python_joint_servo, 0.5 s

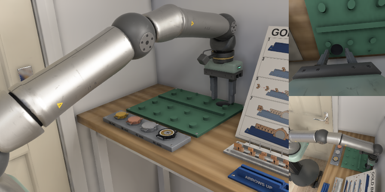R joints 5 63 14 40 -13 78 4, 755 -6 25, 0 0 -100, 0 100 0, 53. Torso joints 487. Camera -36 -548 404, 61 71 -35, 73 -67 -9
arm.servo_j([0.089, 1.105, 0.242, 0.694, -0.221, 1.358, 0.069])
arm.gripper.move(0.053)
torso.move(0.487)

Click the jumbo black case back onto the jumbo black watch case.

arm.servo_j([0.090, 1.106, 0.241, 0.701, -0.221, 1.348, 0.069])
